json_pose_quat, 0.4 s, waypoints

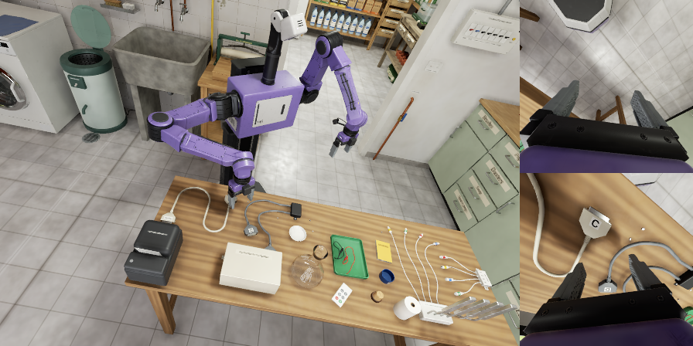R 432 -301 907, 11 2 -99, -8 100 1, 78. L 391 274 965, 0 0 -100, 0 100 0, 94. Base. Camera 980 -683 1790, -54 44 -72, 49 86 16
{"right": {"position": [0.432, -0.301, 0.907], "rotation": [0.057, -0.038, 0.998, 0.007], "gripper": 0.078}, "left": {"position": [0.391, 0.274, 0.965], "rotation": [0.000, 0.000, -1.000, 0.000], "gripper": 0.094}, "base": [0.000, 0.000, 0.000]}

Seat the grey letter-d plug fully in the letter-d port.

{"right": {"position": [0.422, -0.306, 0.912], "rotation": [0.080, -0.356, 0.930, 0.038]}}
